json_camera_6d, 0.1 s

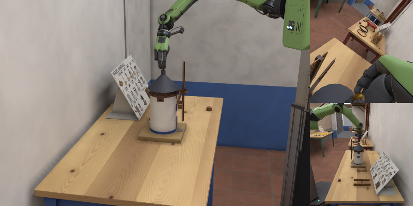R 39 -178 1955, -3 95 31, -23 29 -93, 10, tips 15 33 124, 24 57 125, 6 57 125, -10 43 55. Base. Camera 1643, 0 -94 -34
{"arm": {"position": [0.039, -0.178, 1.955], "rotation": [0.974, 0.098, -0.206, -0.226, 0.292, -0.929], "gripper": 0.010, "thumb": [0.015, 0.033, 0.124], "index": [0.024, 0.057, 0.125], "middle": [0.006, 0.057, 0.125], "ring": [-0.010, 0.043, 0.055]}, "base": [0.000, 0.000, 0.000]}

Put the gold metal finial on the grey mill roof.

{"arm": {"position": [0.040, -0.174, 1.957], "rotation": [0.965, 0.109, -0.238, -0.260, 0.289, -0.921], "gripper": 0.000, "thumb": [0.015, 0.046, 0.120], "index": [0.023, 0.051, 0.123], "middle": [0.006, 0.051, 0.123], "ring": [-0.010, 0.043, 0.056]}, "base": [0.000, 0.000, 0.000]}
